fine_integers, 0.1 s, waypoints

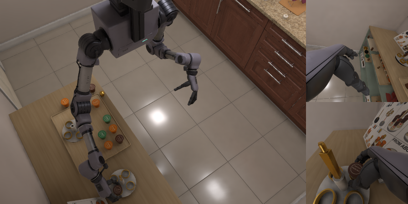R 571 -444 57, 23 54 -81, 92 -38 0, 57, tips 15 11 124, 24 83 125, 5 83 125, -11 40 65, -27 38 59. L 357 143 208, -2 -72 -69, -95 -20 23, 96, tips 15 12 123, 26 -105 124, 5 -106 125, -16 -106 122, -40 -102 103. Base. Camera 942 -502 1614, -40 29 -87, 56 83 2
57102,-44404,5734,-22468,-14975,-7293,5690,1494,1080,12434,2374,8272,12533,500,8267,12479,-1132,4002,6508,-2710,3777,5858,35673,14256,20806,19453,-14331,5855,9600,1503,1198,12309,2592,-10543,12444,500,-10619,12530,-1612,-10633,12168,-3972,-10202,10318,0,0,0

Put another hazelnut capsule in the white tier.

56546,-45246,8580,-22475,-14990,-7287,5675,1506,1073,12435,2395,8237,12533,500,8325,12480,-1147,4011,6541,-2712,3774,5928,35686,14345,20748,19449,-14332,5867,9600,1500,1194,12310,2592,-10540,12445,500,-10616,12531,-1611,-10632,12168,-3972,-10201,10319,-10,6,0
